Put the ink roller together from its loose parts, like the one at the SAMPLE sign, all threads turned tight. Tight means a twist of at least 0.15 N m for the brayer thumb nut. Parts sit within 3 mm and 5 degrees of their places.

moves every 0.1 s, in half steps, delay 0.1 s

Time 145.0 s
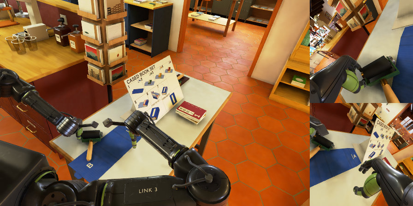C537 R494658393500600500503500600050t515514624i524579626m506580626r490540566l478540559e539602307 L422688423497600507524507403013t514472622i515432625m506456564r490459557l478458551e363610414

Re500490500 L497498507468500489500t501503501m500500505
L497498507468500489500t501502501m500499505r500500504l500500503
L497502505466500487500m500500502r500500502l500500502
L499494506469500487500m500500502r500500502
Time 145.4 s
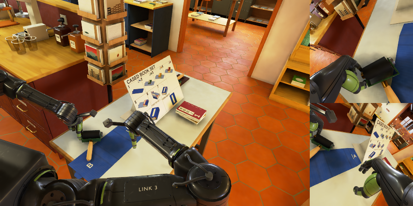C537 R494658393499600500503500600050t515514624i524579626m506580626r490540566l478540559e539601307 L422688423506598482523481405018t515476624i515430625m507457572r490460564l479460557e353611414

L498498502481500493500
L498498500l500500501e500498500
Le500496500
hold
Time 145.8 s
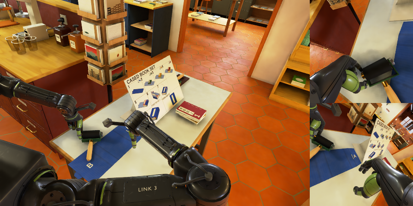C537 R494658393500600500503500600050t515514624i524579626m506580626r490540566l478540559e539601307 L422688423511594467522465409018t515477624i515430625m507457573r490460565l478461559e349612414

hold
L500498500500510500500
L504500499500522500500
L506500499500528500500
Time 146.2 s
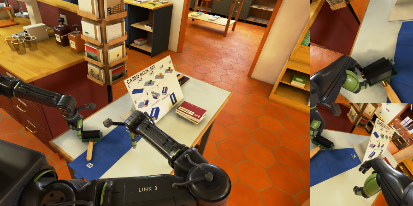C537 R494658393500600500503500600050t515514624i524579626m506580626r490540566l478540559e539601307 L423688423510594467519466408018t515477624i515430625m507457573r490460566l478461559e349612414

L504498499500526500500
hold
L500498498502504498500
hold
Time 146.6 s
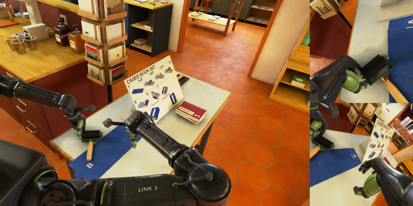C537 R494658393500600500503500600050t515514624i524579626m506580626r490540566l478540559e539601307 L423688423504594466504465406018t515477624i515430625m507457573r490460566l478461559e349612414

L498498498500500500500
hold
hold
Lt500494500i500505500m500500501
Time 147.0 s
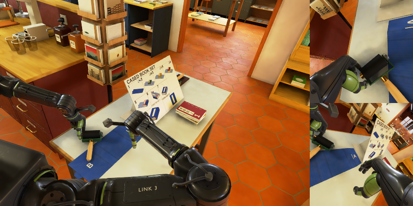C537 R494658393500600500503500600050t515514624i524579626m506580626r490540566l478540559e539601307 L424688423505594466503466406019t515477624i515430625m507457573r490460566l478461559e348612414

Lt500497500i500502500
Lt501488497i502512497m500500499r500500499l501500499
Lt502477493i503522493m500500497r500500497l501500497
Lt503472489i505528489m500500497
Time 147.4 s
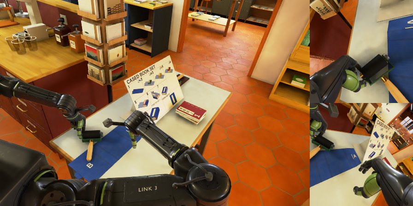C537 R494658393500600500503500600050t515514624i524579626m506580626r490540566l478540559e539601307 L424688423505594466503466406008t516469623i516436624m507457573r490460565l479461559e348612414

Lt502482494i503518494m500500497r500500497l501500497
Lt500491497i502510497m500500497r500500497
Lt500492498m500500497l500500498
Lm500500497r500500497l500500498
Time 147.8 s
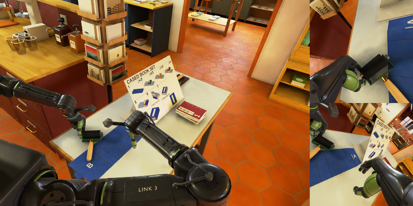C537 R494658393500600500503500600050t515514624i524579626m506580626r490540566l478540559e539601307 L424688423505594466503466406006t516468623i516437624m507457569r490460561l479461555e348612414

Lm500500497l500500498
Lm500500497r500499497l500499498
hold
L498498498502500500500m500499498l500499498
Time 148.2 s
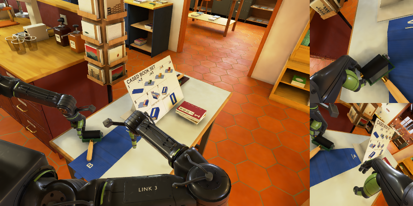C537 R494658393500600500503500600050t515514624i524579626m506580626r490540566l478540559e539601307 L424688423505594466503466406007t516469623i516437624m507457565r490460558l479460553e348612414

L495498497512500502500e510490500
L495496493525500504500m500499498r500499499l500499499
L496496490531502503500t500489497i501511497m500499499
L496498490531502503500
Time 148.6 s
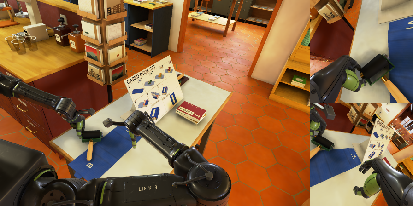C537 R494658393500600500503500600050t515514624i524579626m506580626r490540566l478540559e539601307 L423688423503597477504477403008t516469623i516436624m507456563r490459557l478459551e350610414

L497498492531500503500i502512496r499498499
L497498494529498503500
L497498496519500503500
hold
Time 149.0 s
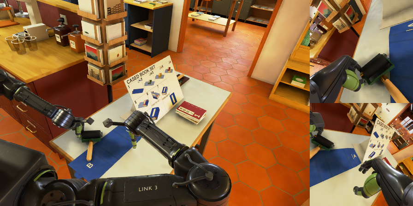C537 R494658393500600500503500600050t515514624i524579626m506580626r490540566l478540559e539601307 L423688423500600498504498400007t516467623i515436625m507455563r490457556l478458551e354610414

hold
hold
hold
L498500498502500500500
L499500496514500502500e522496498
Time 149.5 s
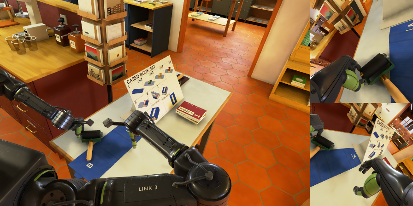C537 R494658393500600500503500600050t515514624i524579626m506580626r490540566l478540559e539601307 L423688423500600499503499400007t516467623i515436625m507455563r490457556l478458551e355610414

L499500494527500504500
L501498492531500505500
L501498492533500503500t500488496i502516495
L499502492531500503500t500491498i502513497
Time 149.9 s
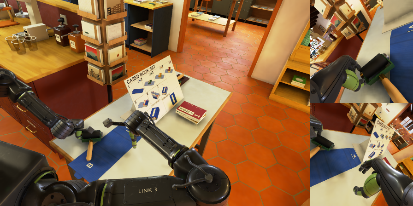C537 R494658393500600500503500600050t515514624i524579626m506580626r490540566l478540559e539602307 L423688422497598518503518402006t515467623i515436625m507455563r490457556l478458551e362610414

L497502494527500504500i502514496
L497498496516500501500t500493498
hold
hold
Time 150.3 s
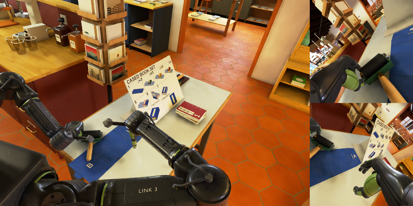C537 R494658393500600500503500600050t515514624i524579626m506580626r490540566l478540559e539602307 L423688422495594533503533406006t515466623i515436625m507455563r490457556l478458551e369613413

L500500498511500502500
L499500496521500503500
L499500494525500502500e541512491
L499500494523500502500
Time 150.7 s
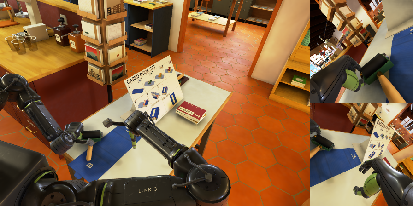C537 R494658393500600500503500600050t515514624i524579626m506580626r490540566l478540559e539602307 L423688422494591541503542409006t515466622i515436625m507455563r490457556l478458551e372614413

L499498496514500502500
hold
hold
hold
Lt500497500i501508498
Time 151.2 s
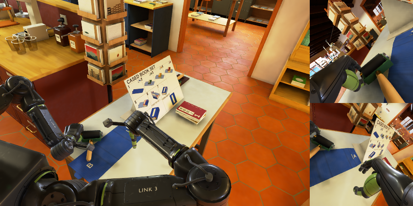C537 R494658393500600500503500600050t515514624i524579626m506580626r490540566l478540559e539601307 L423688422493587549502549413006t515466622i515436625m507455563r490457556l478458551e376616412

Lt500499500i500500501
Lt500502500i500498500
Lt500504500i500496500
Lt500504500i500497499
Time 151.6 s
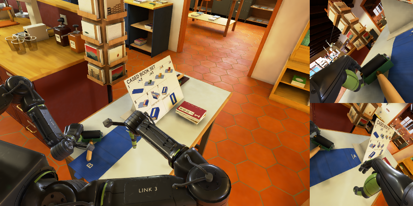C537 R494658393500600500503500600050t515514624i524579626m506580626r490540566l478540559e539601307 L423688422493587549502549413009t515468623i515433626m507455563r490457556l478458551e377616412

hold
Lt500503501i500498500m500501505r500501502l500501501
Lt500503501i500499500
Lt500503501m500501504l500501501
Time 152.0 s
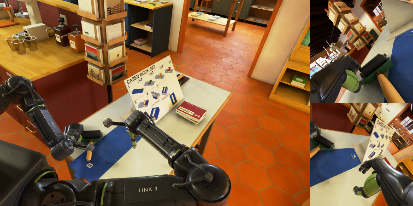C537 R494658393500600500503500600050t515514624i524579626m506580626r490540566l478540559e539601307 L423688422493587549502549413013t515471623i515430626m507456566r490458557l478459551e377616412

L498500498t500504501r500500502l500500502
L498498500492498499500
L494496503477494496500t500505501r500500502
L493494507465494494500t501505501l501500501
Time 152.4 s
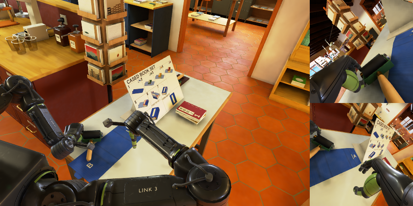C537 R494658393500600500503500600050t515514624i524579626m506580626r490540566l478540559e539601307 L423688422493589545503545411014t514472623i515430625m507457568r490458559l478459553e376615412

L495494507463498494500t501504500r500501501
L497494507463500494500t500502500m500500502r500501502l501501502e450480506
L497496507463500494500m499500504r500502503l501502503
L497496507462500492500m499500505r500502503l501501504
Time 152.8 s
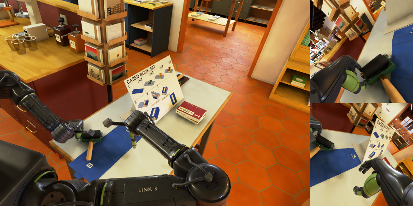C537 R494658393500600500503500600050t515514624i524579626m506580626r490540566l478540559e539601307 L423688423496598518507518402018t515476624i515430625m507457569r490459561l478460555e364612414

L497496507462500492500m500500502r500501503l501501502
L497496507463500494500m500500502l500500502e460492501
L497498507463500494500r500500502
L497498507462500492500m500500502r500499502l500500501
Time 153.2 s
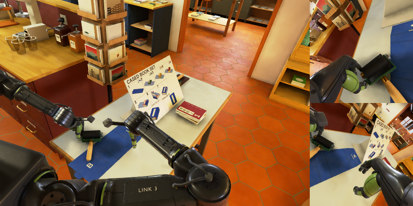C537 R494658393500600500503500600050t515514624i524579626m506580626r490540566l478540559e539601307 L423687423501599490507490401018t515477624i515429625m506457573r490460565l479461559e354610414

L497500507460500492500
L497498505471500495500
L498498500488500498500
hold
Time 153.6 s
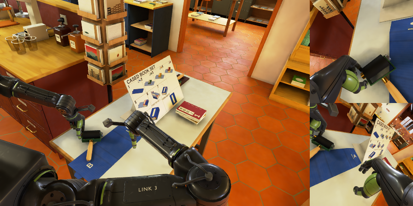C537 R494658393500600500503500600050t515514624i524579626m506580626r490540566l478540559e539601307 L423687423506594467506466406018t515477624i515429625m506457574r490460566l479461559e348612414

L498498498500500500500
hold
L498498500
L500498500500504500500t500489500i501512500
L502500498500508500500
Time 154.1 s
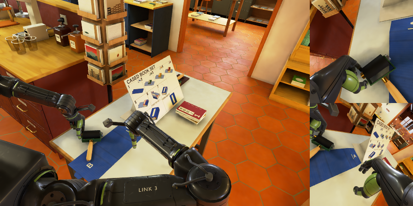C537 R494658393500600500503500600050t515514624i524579626m506580626r490540566l478540559e539601307 L423687423506594466506466406018t515477624i515429625m506457574r490460566l479461559e348612414

L501500496500508500500t500498500i500502499
L502500498t501491497i501510496m500500499r500500498l500500499
L500500498t502477491i504524490m500500497r500500497l501499498
Lt504466484i507535482r500500497l501499497
